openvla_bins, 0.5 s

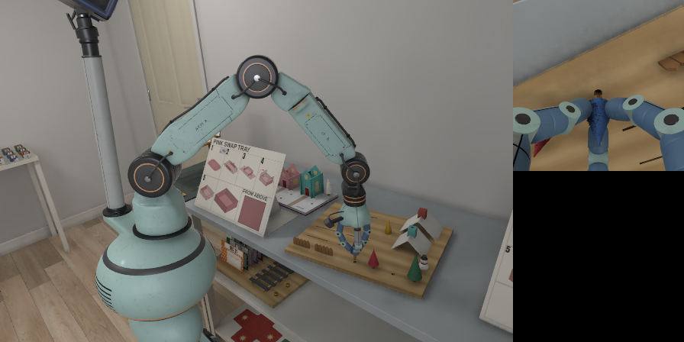R 286 223 1064, 10 92 37, 5 -38 92, 15, tips 0 -15 146, 13 8 146, -14 8 146. Base. Camera 701, -10 -92 -38

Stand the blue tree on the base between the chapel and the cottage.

127 118 124 128 128 128 1 128 128 128 128 128 128 128 128 128 128 128 128
